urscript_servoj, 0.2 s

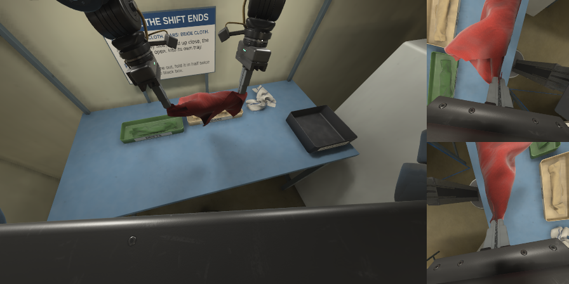R joints 126 15 -118 91 -67 49 67, 508 -115 375, -22 14 -96, 96 18 -20, 2. L joints 123 27 -105 109 -66 37 101, 459 123 372, -15 -23 -96, -96 -19 19, 3. Torso joints 838. Base. Head -3 57. Camera 122 -2 670, 54 -3 -84, -5 -100 0
servoj([2.1987, 0.2602, -2.0540, 1.5826, -1.1651, 0.8554, 1.1620]) # right
rq_move(250) # right
servoj([2.1420, 0.4680, -1.8255, 1.9047, -1.1546, 0.6532, 1.7606]) # left
rq_move(249) # left
set_torso([0.838])
set_base([0.000, 0.000, 0.0000])
set_head([-0.0506, 1.0012])

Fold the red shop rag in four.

servoj([2.1310, 0.3425, -1.9811, 1.8061, -1.1689, 0.8690, 1.3182]) # right
rq_move(255) # right
servoj([2.0252, 0.5271, -1.7383, 2.0997, -1.0719, 0.6684, 1.9734]) # left
rq_move(254) # left
set_base([0.000, 0.000, -0.0002])
